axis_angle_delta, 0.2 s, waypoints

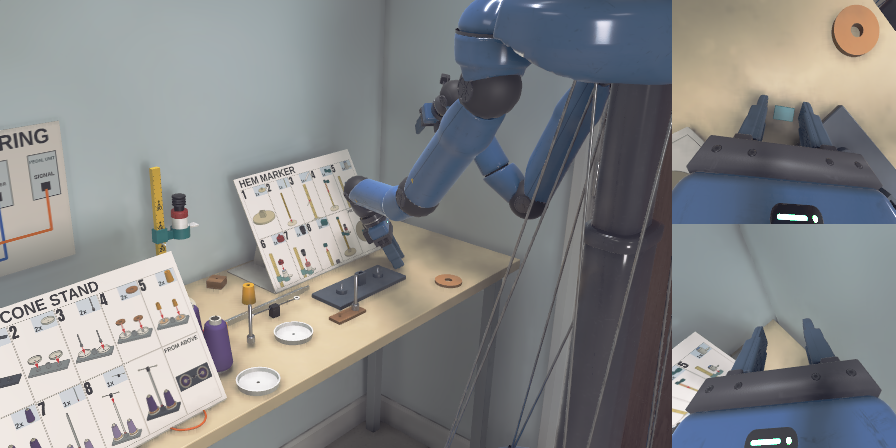R 560 -264 338, 67 -47 -57, -58 -82 0, 52. L 491 -63 21, -39 -31 -86, -62 78 0, 44. Base. Camera -643 1391 822, 64 -68 -36, -73 -69 1

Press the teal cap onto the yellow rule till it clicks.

right position: 0.0 0.0 0.0
left position: -0.1 0.0 -0.2; rotation: 0.06 -0.84 0.54 0.2
base: 0.0 0.0 0.0
